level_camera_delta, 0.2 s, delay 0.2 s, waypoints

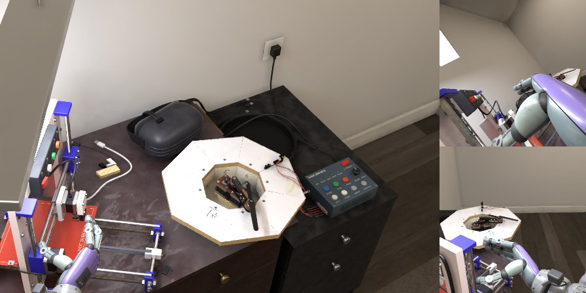R -234 1163 894, -51 5 86, 83 -25 51, 93, tips 15 -10 122, 21 103 119, 4 105 123, -13 105 119, -28 101 98. Camera 1441, 6 70 71, 100 -9 0

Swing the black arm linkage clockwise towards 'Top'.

R510479510522495497481t500514500i500487504m500486500r500486500l500493504
